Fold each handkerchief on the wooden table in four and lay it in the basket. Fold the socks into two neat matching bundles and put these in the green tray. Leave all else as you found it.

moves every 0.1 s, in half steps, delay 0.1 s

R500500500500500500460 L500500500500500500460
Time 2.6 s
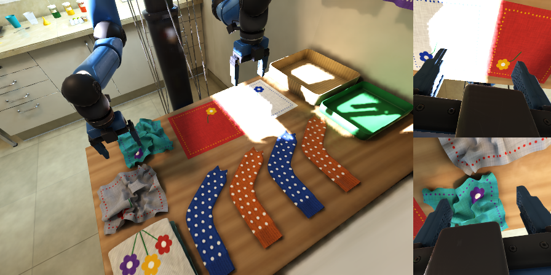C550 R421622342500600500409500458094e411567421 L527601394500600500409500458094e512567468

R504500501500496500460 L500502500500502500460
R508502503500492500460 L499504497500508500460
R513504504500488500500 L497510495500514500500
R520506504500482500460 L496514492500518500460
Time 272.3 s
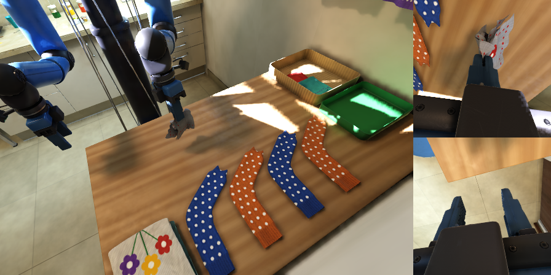C550 R374616348500600499541499409054e353583421 L470612362514598483433522571002e452579447

L573492501492514493500
L573494503492514493500
L571494503494514494500
L570494505493514496500
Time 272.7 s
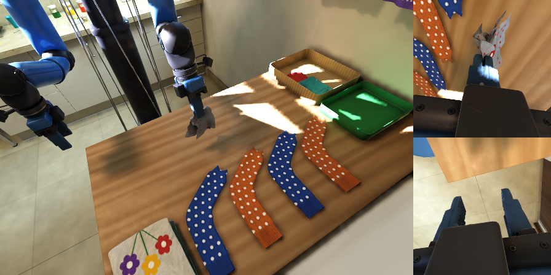C550 R375616348500600499541499409054e353583421 L487610363516596477444529577002e456580449

L568496506493514496500
L558498505495510496500
L547498505495508496500
L537498504497506497500
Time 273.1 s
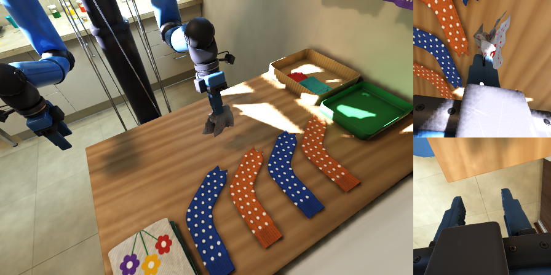C550 R375616348500600499541499409054e353583421 L501610364516594471452533581002e460579450

L526500505499504497500
L512498502
hold
L500500500
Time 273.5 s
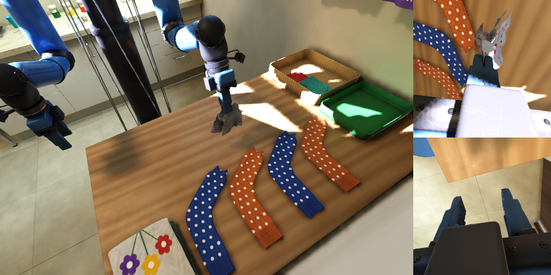C550 R375616348500600499541499409054e353583421 L507609364517593469456536582002e461579450

hold
hold
hold
hold
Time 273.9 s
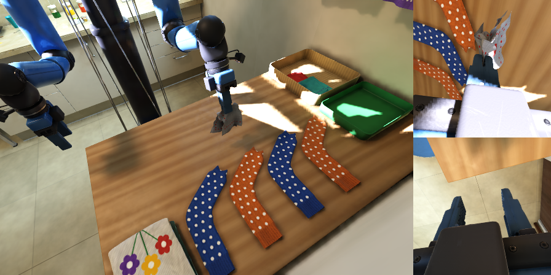C550 R375616348500600499541499409054e353583421 L507610364517593469456536582002e461579450

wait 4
B500501500
B500505500
L500498500500502500500 B499512500
B499519500
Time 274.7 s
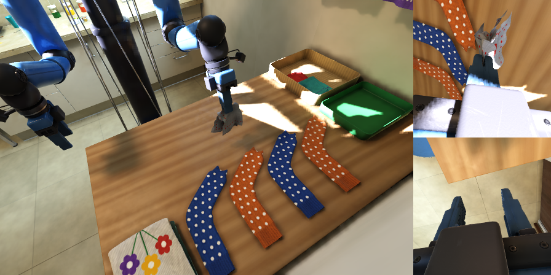C550 R375616349500600499541499409054e354583422 L508609365517593469456536582002e462579450

B499526500
L507502504 B499532500
B498537500
B498542500
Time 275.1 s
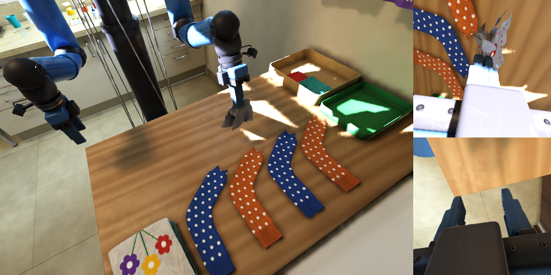C550 R386616354500600499541499409054e363583427 L519609370517593469456536583002e472579455

B498546500
B498550500
B497553500
B497556500
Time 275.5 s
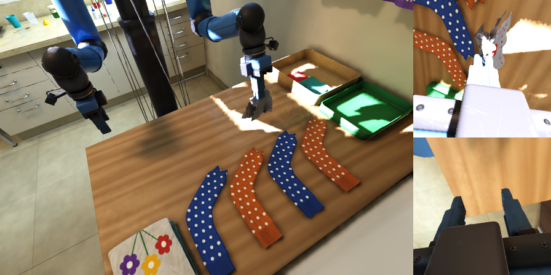C550 R405616364500600499541499409054e381583436 L538609380517593469456536583002e490579465

B497558501
B498559501
B498559500
B497559500
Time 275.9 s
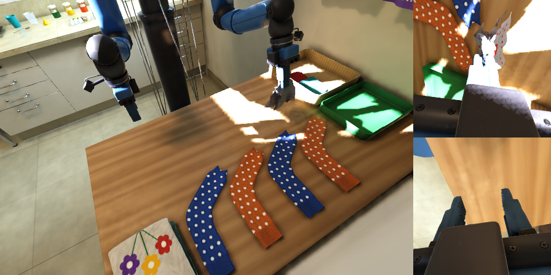C550 R429616377500600499541499409054e404583448 L561609393517593468456536582002e512579477

B497558500
B497555500
B498552500
B498549500
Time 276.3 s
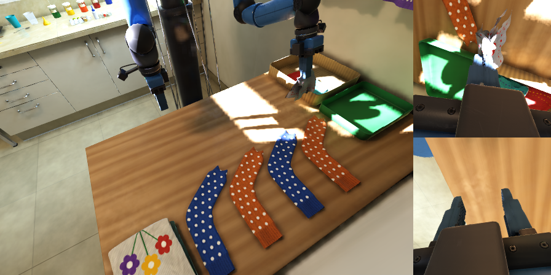C550 R451616388500600499541499409054e427583460 L583610405517593469456536583002e535579489

B498546500
B498541501
B498535500
B499529500
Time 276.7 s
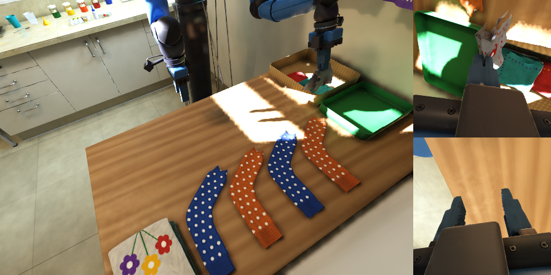C550 R469616398500600499541499409054e445583470 L601610414516593468456536582002e553579498

B499523500
B499516500
B499509500
hold
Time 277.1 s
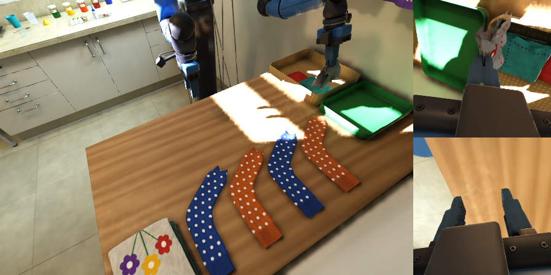C550 R477616402500600499541499409054e454583475 L609610418516593468456536582002e562579503

hold
hold
hold
hold
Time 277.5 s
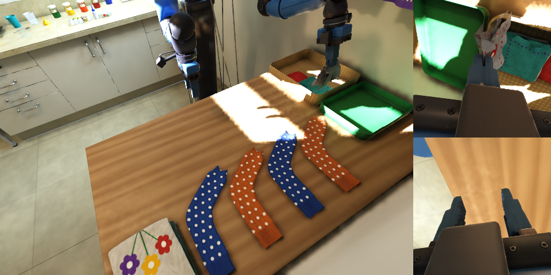C550 R476616402500600499541499409054e455583475 L609609418517593469456536583002e563579504

hold
hold
hold
hold
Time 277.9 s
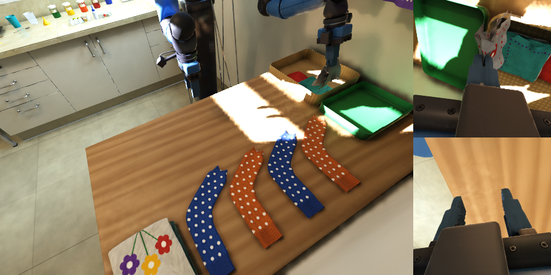C550 R477616402500600499541499409054e455583475 L609610418517593469456536582002e563579504

L503500497
L509500492
L516498491498500499500
L519498487
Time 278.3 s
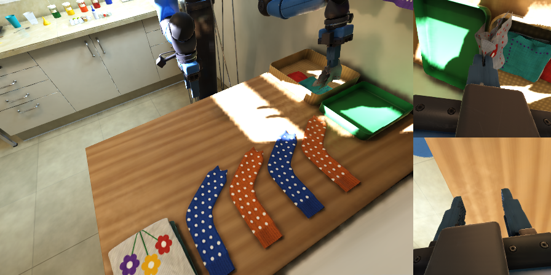C550 R476616402500600499541499409054e455583475 L610610417517593468456536582002e564579503

L522500484498500499500
L525500483497500497500
L528500480497500497500
L530502479497500497500
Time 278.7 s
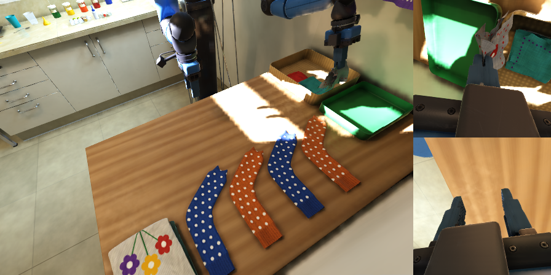C550 R477616402500600499541499409054e455583475 L616610414518593467457538582002e566578500

L535510478
L535516478496500499500
L529522482
L520528490496500499500
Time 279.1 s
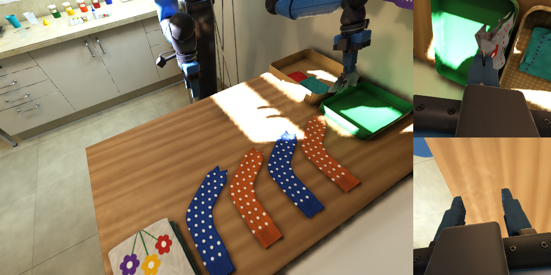C550 R477616402500600499541499409054e455583475 L623612409519592465457540581002e570576496

L509532497497500497500
L501532503497500497500
L492524516496500499500
L485514531494500498500
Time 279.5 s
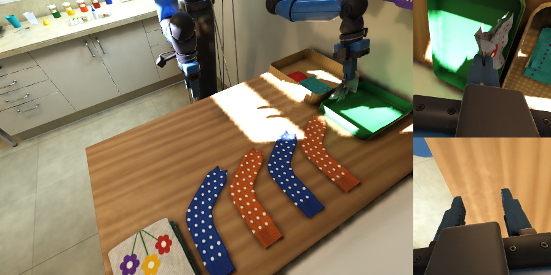C550 R477616402500600499541499409054e455583475 L625620409520591463457542580002e570576496

L481508538495500496500
L478508541497500497500
L478512539496500499500
L482516534494500498500
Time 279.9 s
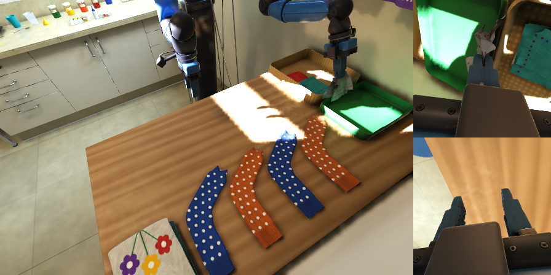C550 R477616402500600499541499409054e455583475 L620622417522589460458546579002e565579505

L485518533495500496500
L485518533495500496500
L485518533494500498500
L483520532496500499500
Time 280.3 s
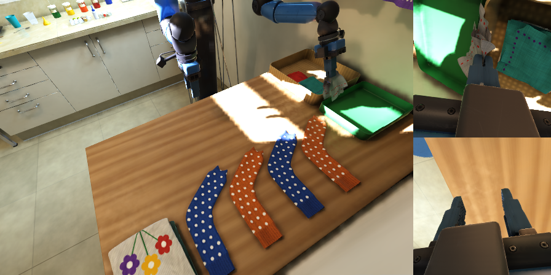C550 R477616402500600499541499409054e455583475 L617626424524587456459550577002e559582515

L483520530497500497500
L483520530495500496500
L483522530494500498500
L483522530494500498500
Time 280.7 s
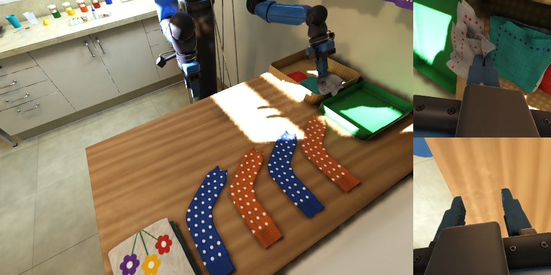C550 R477616402500600499541499409054e455583475 L613630431525585453460553575002e553583523

L483522530
L484524528496500499500
L487522525495500496500
L489520521
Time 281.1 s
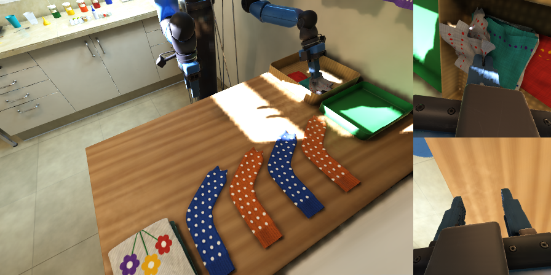C550 R477616402500600499541499409054e455583475 L610636437527583450461556573002e548583530

L490518518498500499500
L493516515496500499500
L496512511
L496508505
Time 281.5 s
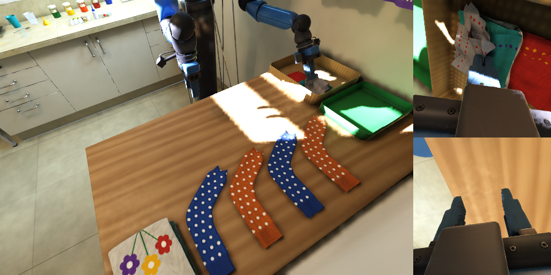C550 R477616402500600499541499409054e455583475 L608639441528581449462558572002e545583535

L497506503
hold
hold
hold
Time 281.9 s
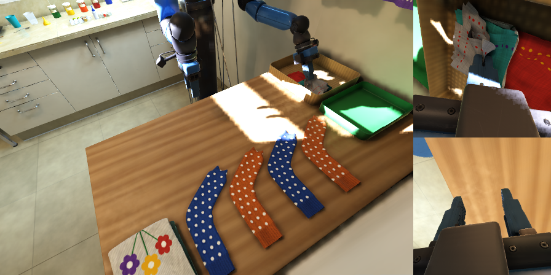C550 R477616402500600499541499409054e455583475 L607640442528581449462558572002e544582536

hold
hold
L503498499
hold
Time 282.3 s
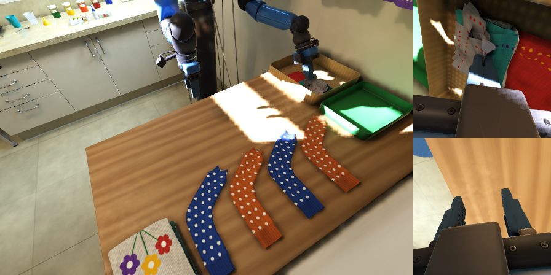C550 R477616402500600499541499409054e455583475 L607640442528581449462558572002e544582536

hold
hold
hold
hold
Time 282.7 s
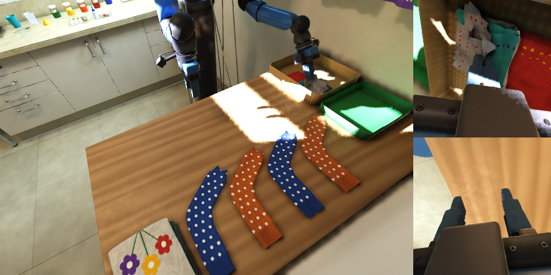C550 R477616402500600499541499409054e455583475 L608640441528581449462558572002e544583535

hold
hold
hold
L499500502498500499509
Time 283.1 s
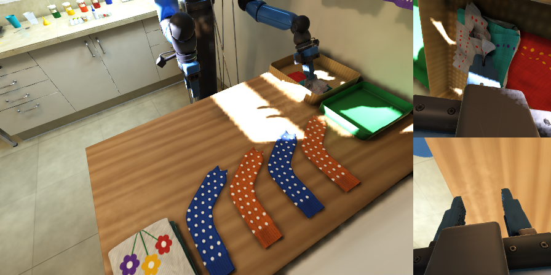C550 R477616402500600499541499409054e455583475 L608640441528581449462558572002e544583535

L499498502
hold
L499496502
L499496502500500500520
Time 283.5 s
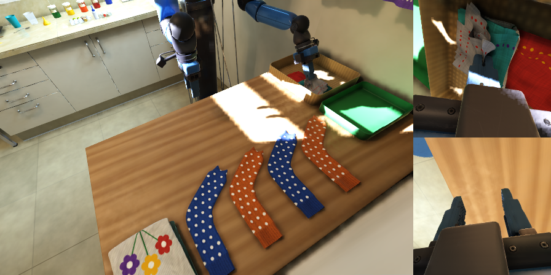C550 R477616402500600499541499409054e455583475 L608640442528581448462559571008e544582536

L499496502
L499494502
hold
L499496502
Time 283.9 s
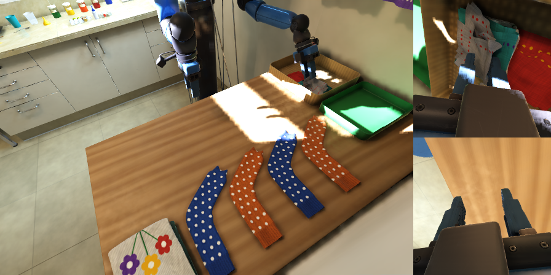C550 R477616402500600499541499409054e455583475 L607639442528581448462559571022e544582536

L495496509502500501500
L490494516
L489488521506500502500
L488482523509500505500
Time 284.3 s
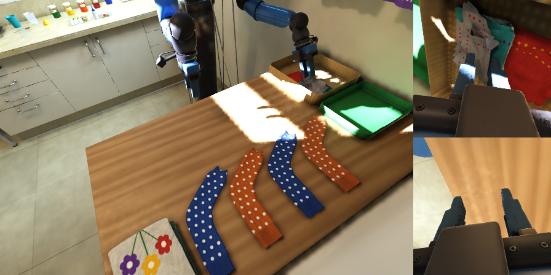C550 R477616402500600499541499409054e455583475 L606638445527582449462558572022e542582538

L489474520511500506500
L490468516513500506508
L492466510515500507500
L494466504516500510500
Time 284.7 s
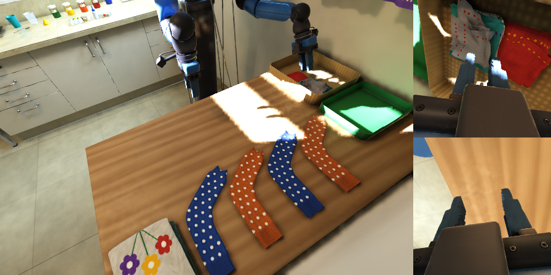C550 R477616402500600499541499409054e455583475 L604632449524587457459550577022e542582539

L494466500516500510500
L490466499515500507500
L487466496515500507500
L485466493514500509500
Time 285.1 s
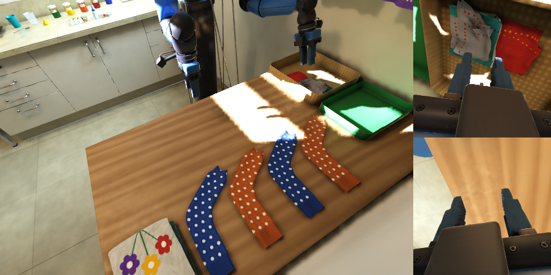C550 R477616402500600499541499409054e455583475 L602624449518592467456538582030e546583534

L484468490514500509500
L485470489515500507500
L487476489511500506500
L492484491507502504500
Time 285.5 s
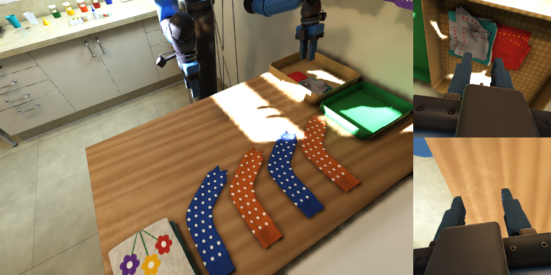C550 R477616402500600499541499409054e455583475 L598617447513596477454527585030e551583527

L495492496
L498496499
hold
hold
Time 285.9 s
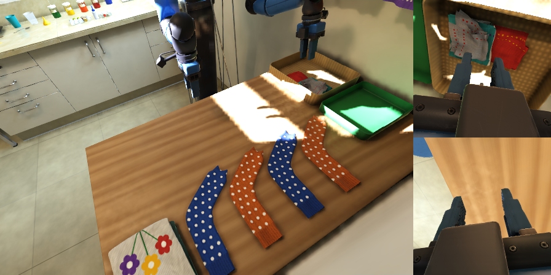C550 R477616402500600499541499409054e455583475 L598616446512597479455524586030e552583524

hold
hold
hold
hold
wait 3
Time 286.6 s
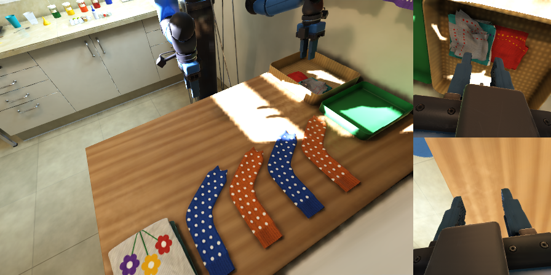C550 R477616402500600499541499409054e455583475 L598616446512597478455524586030e552583524

hold
hold
hold
hold
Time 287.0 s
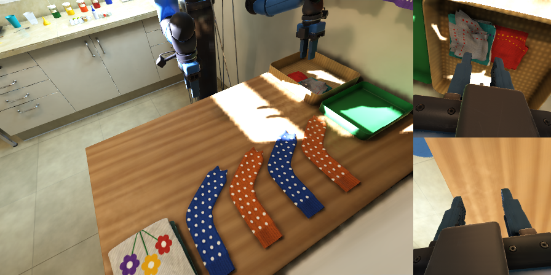C550 R477616402500600499541499409054e455583475 L598616446512597478455524586030e552583524

hold
hold
hold
hold
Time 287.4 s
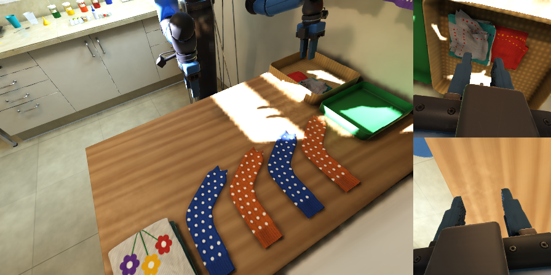C550 R477616402500600499541499409054e455583475 L598616446512597478455524586030e552583524

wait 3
B501500500
B505495500
B513488500
B521480500
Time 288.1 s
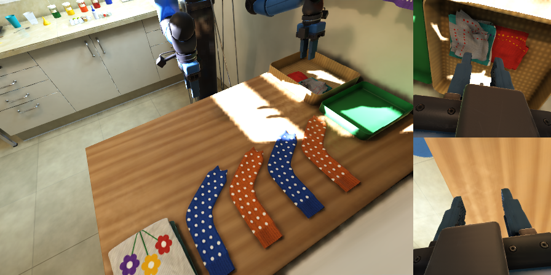C550 R476616401500600499541499409054e455583474 L598616445511597478455525586030e552583523

B527474500
B531469500
B533467500
B533467500
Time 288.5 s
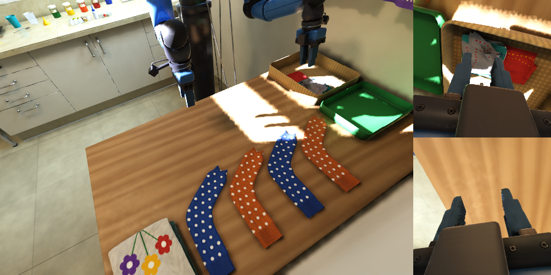C550 R471616386500600499541499409054e450583459 L592616430511597478455524586030e547583508

B531469500
B528473500
B523478500
B516484500
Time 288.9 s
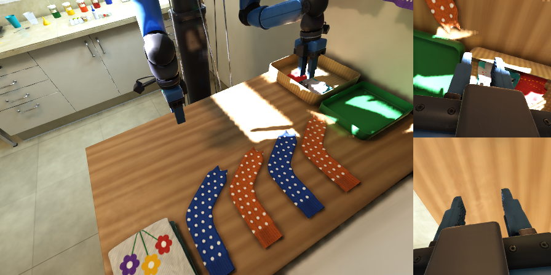C550 R465616368500600499541499409054e443583441 L586616411512597479455524586030e540583490

B508492500
hold
hold
hold
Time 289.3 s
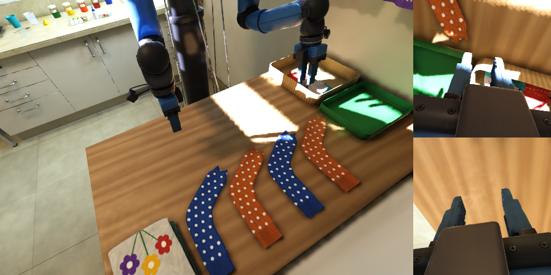C550 R462616361500600500541500409054e441583435 L583616405512597479455524586030e538583484

hold
hold
hold
hold
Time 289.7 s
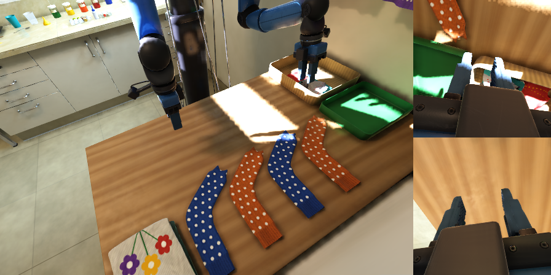C550 R463616362500600499541499409054e441583435 L584616406511597478455524586030e538583484

hold
hold
hold
R500504500 L500504500
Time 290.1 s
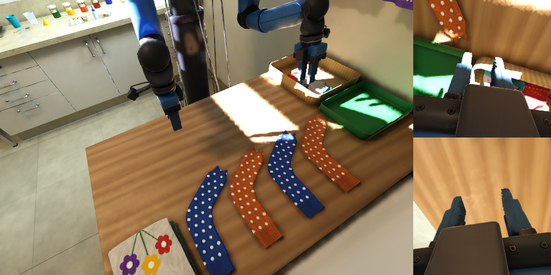C550 R463616362500600499541499409054e441583435 L584616406512597478455524586030e538583484

R499518497e500518500 L499518497e500518500
R498534499e501536498 L498532499e500536500
R500544500e500544500 L500544500e500544500
R502552501e499542504 L502552501e499542502
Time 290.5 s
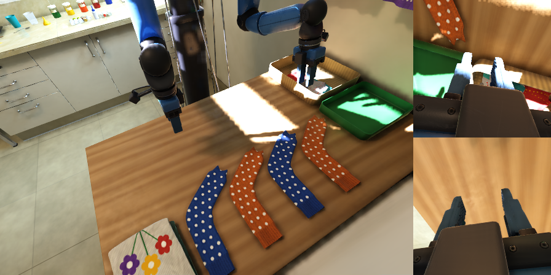C550 R463620362500600499541499409054e441587435 L584620406512597479455524586030e538587484

R501550503e499540504 L502550501e499540502
R500540500e500540500 L500538500e500540500
R498536499e501540498 L498536499e500540500
R498538499e500540500 L500540500e500540500
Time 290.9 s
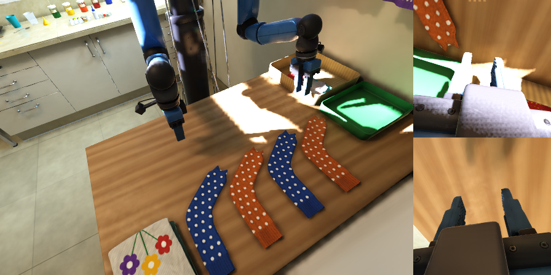C550 R463631362500600499541499409054e441596436 L584630406511597479455524586030e538596485

R500536500e500540500 L500536500e500540500
R502526501e501540496 L500524500e501540496
L500510500
R500500500
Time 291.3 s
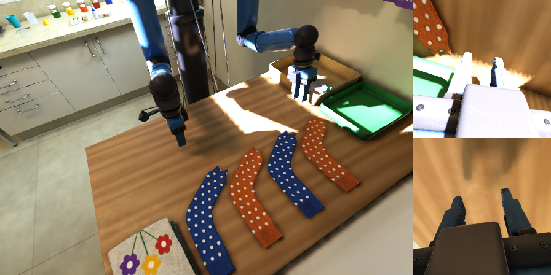C550 R463638362500600499541499409054e441605435 L584638406512597478455525586030e538605484

hold
hold
hold
R512498489500504500500 L498496487502504501515
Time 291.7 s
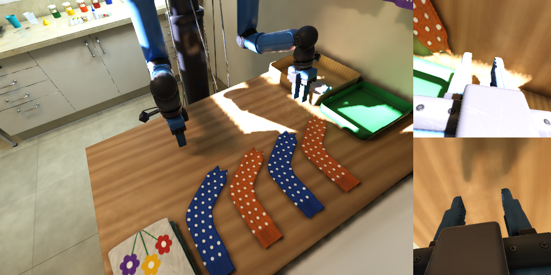C550 R463638362500600499541499409054e441605435 L584638406512597478455524586030e538606484

R528494474500508500500 L498490470504508501500
R529492470498508499500 L497486453508514503500
R516496482 L496486444509516503500
R504500495500500500500 L496490461506510502500
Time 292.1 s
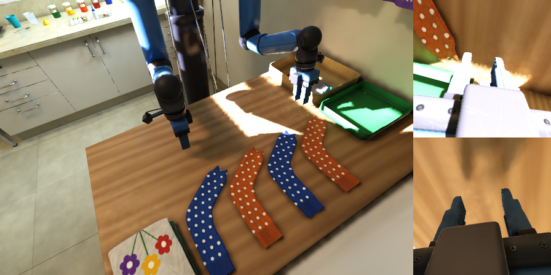C550 R467637358500600499537499407054e443605430 L583636400509598481460521589037e542605478

R499500502
hold
hold
hold
